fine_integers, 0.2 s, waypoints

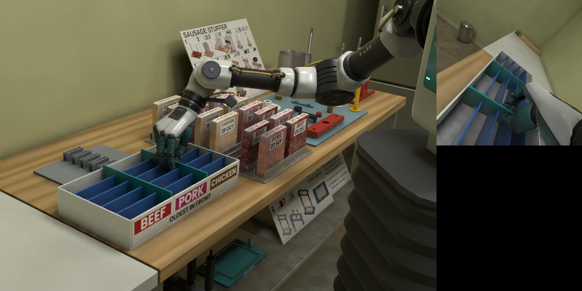R 454 -434 73, 9 6 -99, 74 67 10, 7, tips 14 35 124, 25 57 126, 6 58 125, -10 38 59, -22 42 51. Base. Camera 579 782 638, -17 -91 -39, -98 16 6
45427,-43389,7313,12499,28173,1335,740,1442,3512,12449,2484,5739,12604,645,5766,12514,-981,3803,5904,-2213,4185,5091,0,0,0

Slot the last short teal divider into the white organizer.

45397,-43394,7434,12481,28128,1324,1320,1542,3312,12449,2453,6004,12481,637,6122,12448,-981,3903,6404,-2213,4085,5491,0,17,-8
